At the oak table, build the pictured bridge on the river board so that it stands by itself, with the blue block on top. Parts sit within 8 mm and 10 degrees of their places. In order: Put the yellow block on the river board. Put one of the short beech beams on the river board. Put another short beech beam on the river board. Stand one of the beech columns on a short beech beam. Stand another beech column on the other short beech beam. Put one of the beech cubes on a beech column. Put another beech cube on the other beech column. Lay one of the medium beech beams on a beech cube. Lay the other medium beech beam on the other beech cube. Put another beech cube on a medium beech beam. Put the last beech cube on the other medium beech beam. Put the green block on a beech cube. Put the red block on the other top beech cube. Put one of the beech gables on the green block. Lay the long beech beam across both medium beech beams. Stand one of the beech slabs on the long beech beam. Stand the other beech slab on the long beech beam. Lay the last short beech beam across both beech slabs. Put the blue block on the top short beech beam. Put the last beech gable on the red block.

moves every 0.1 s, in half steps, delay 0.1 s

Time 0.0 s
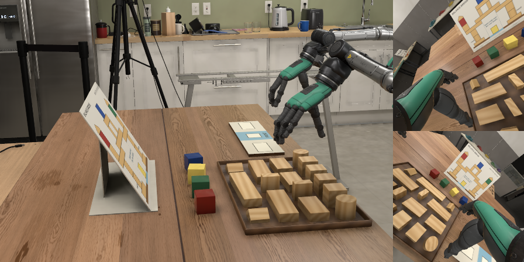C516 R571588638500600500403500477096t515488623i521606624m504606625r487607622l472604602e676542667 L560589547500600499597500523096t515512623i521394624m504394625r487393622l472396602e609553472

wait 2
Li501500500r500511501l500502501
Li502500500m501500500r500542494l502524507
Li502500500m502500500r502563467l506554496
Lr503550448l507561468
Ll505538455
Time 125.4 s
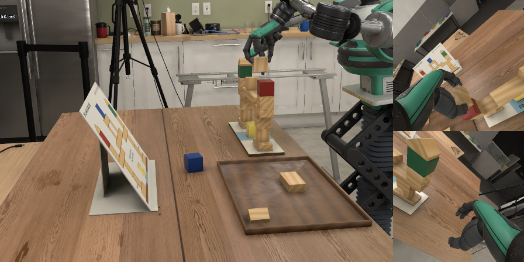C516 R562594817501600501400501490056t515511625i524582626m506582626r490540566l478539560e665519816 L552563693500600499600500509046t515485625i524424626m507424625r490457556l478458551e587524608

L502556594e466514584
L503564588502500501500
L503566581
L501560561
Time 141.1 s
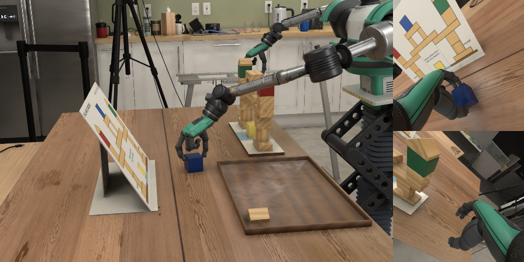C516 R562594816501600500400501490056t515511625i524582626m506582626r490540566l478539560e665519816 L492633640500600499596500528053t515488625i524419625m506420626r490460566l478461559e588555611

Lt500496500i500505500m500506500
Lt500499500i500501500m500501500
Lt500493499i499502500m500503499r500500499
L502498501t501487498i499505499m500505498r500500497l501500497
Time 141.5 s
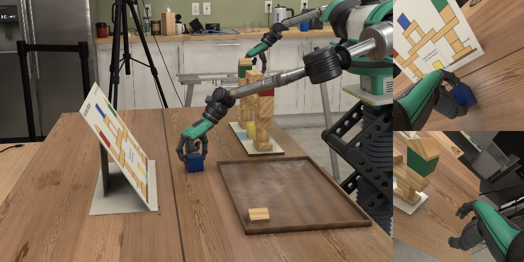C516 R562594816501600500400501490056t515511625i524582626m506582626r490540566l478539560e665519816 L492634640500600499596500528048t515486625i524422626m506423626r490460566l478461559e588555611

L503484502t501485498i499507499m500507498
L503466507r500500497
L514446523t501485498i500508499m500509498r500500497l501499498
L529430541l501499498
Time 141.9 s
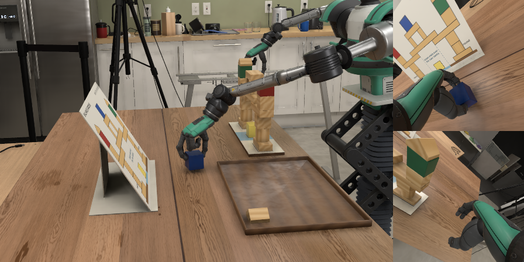C516 R562594816501600500400501490056t515511625i524582626m506582626r490540566l478539560e665519816 L493629641500600499596500528046t515484624i523423625m506423625r490460563l479461556e588553608

L539422556r500500497l501499498e505460477
L543422564500502500500m500508498l500500498e500460484
L548424568500504500500r500499497l500500498e498464492
L548428571501504498500e497468498
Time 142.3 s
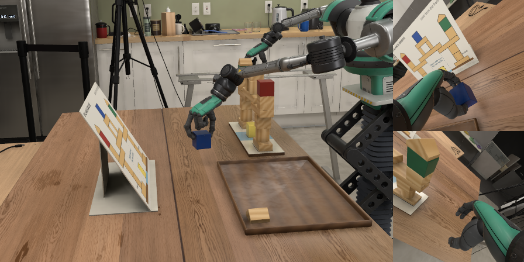C516 R562594816501600500400501490056t515511625i524582626m506582626r490540566l478539560e665519816 L501613653499600499596501527046t515484624i524423625m506423625r490460559l479460553e589545604

L548428571501504498500r500499498l500499498e495468504
L550430572499506497500e491470511
L549428574499506497500e491468515
L549428574501506498500r500499499l500499499e488470521
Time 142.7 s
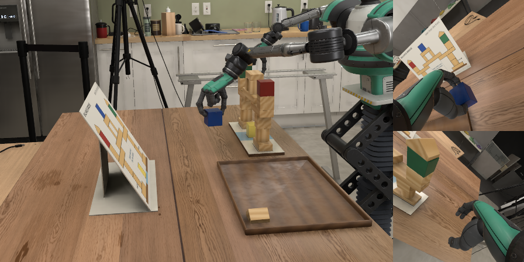C516 R562594816501600500400501490056t515511625i524582626m506582626r490540566l478539560e665519816 L512598668499600499597501524046t515484624i524423625m507423625r490459557l478459551e587538606

L547428573500506500500e488468523
L548430571499508497500e487468529
L548426571501508498500r499499499e488466532
L550430572500508500500e487468537
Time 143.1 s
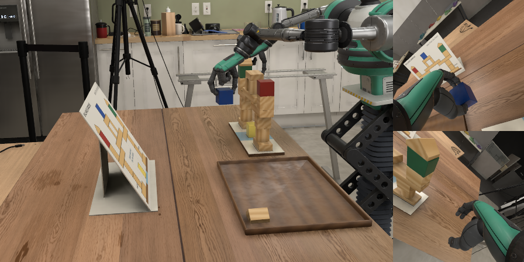C516 R562594816501600500400501490056t515511625i524582626m506582626r490540566l478539560e665519816 L522583683500600499598500519046t515484624i524423625m507423625r490458556l478458551e585531611

L548430571498506499500e488468539
L547430570498506499500e488468547
L548432571501506498500e491466550
L551432575501506498500e493464554
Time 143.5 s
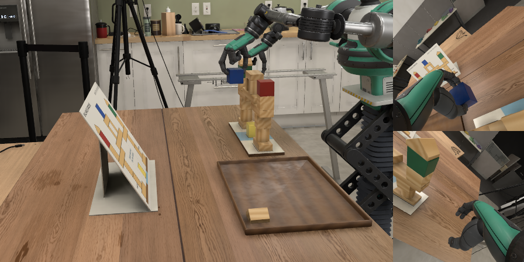C516 R562594816501600500400501490056t515511625i524582626m506582626r490540566l478539560e665519816 L533568699499600499599501514046t515484624i524423625m507423625r489457556l478458551e582524621

L554440577500506500500e494466560
L553450579e496472565
L551476578500502500500e497480566
L547506570
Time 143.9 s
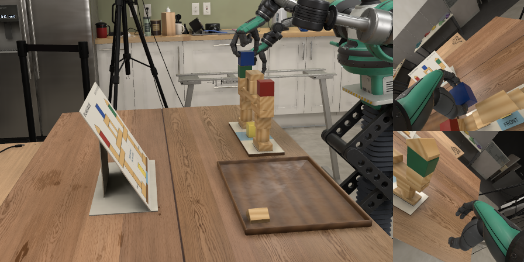C516 R562594817501600500400501490056t515511625i524582626m506582626r490540566l478539560e665519816 L546557717499600499599501511046t515484624i524423625m507423625r489457556l478458551e582518635

L535530551500502500500e499502541
L522540530e502494524
L510532511e502494508
L503518502e500500500
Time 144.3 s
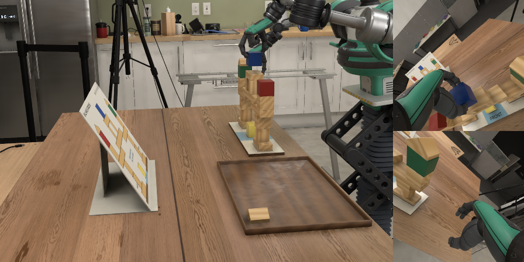C516 R562594817501600500400501490056t515511625i524582626m506582626r490540566l478539560e665519816 L551563725499600499599501510046t515484624i524423625m507423625r489457556l478458551e582517642

L500512500e500500500
hold
L500498500
hold
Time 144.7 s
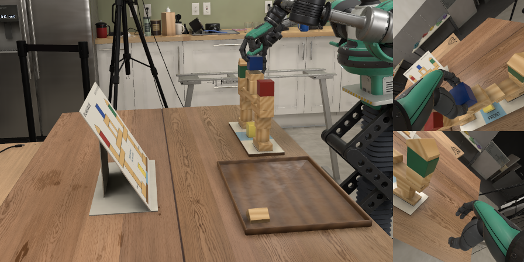C516 R562594817501600500400501490056t515511625i524582626m506582626r490540566l478539560e665519816 L551565725499600499599501510046t515484624i524423625m507423625r489457556l478458551e582517642

hold
hold
L499508497501502498500
L498516496502502497500t501488499i499506500m499506499
L499514497t500496500i500502500m500502500
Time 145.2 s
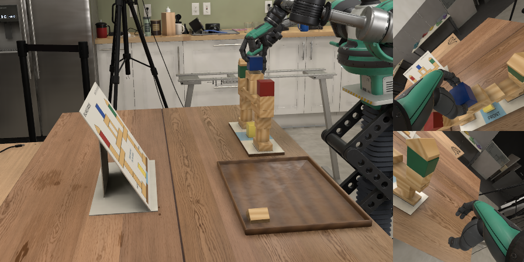C516 R562594817501600500400501490056t515511625i524582626m506582626r490540566l478539560e665519816 L551566725500600500600500510046t515484624i524423625m507423625r489457556l478458551e581518641

L500506500t500501500i500499500m500499500
Lt500501500i500499500m500499500
Lt500501500i500498500m500498500
L500498500t500502500i500497500m500497500
L500494500t500504500i500496500m500496500
